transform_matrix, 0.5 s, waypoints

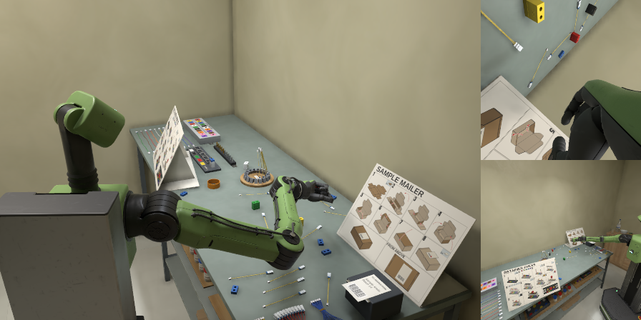R 479 -691 173, -11 -97 -20, 97 -6 -25, 10, tips 18 29 106, 18 65 108, 6 43 74, -10 40 66. Base. Camera -844 -368 913, 91 0 -41, 0 -100 -1
matrix: -0.229 0.967 -0.112 0.479 0.223 -0.060 -0.973 -0.691 -0.947 -0.248 -0.202 0.173; gripper: 0.010; thumb: 0.018 0.029 0.106; index: 0.018 0.065 0.108; middle: 0.006 0.043 0.074; ring: -0.010 0.040 0.066
base: 0.000 0.000 0.000

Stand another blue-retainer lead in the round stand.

matrix: 0.174 0.957 -0.231 0.478 0.533 -0.289 -0.795 -0.647 -0.828 0.016 -0.561 0.124; thumb: 0.018 0.028 0.107; index: 0.017 0.065 0.108; ring: -0.010 0.040 0.065
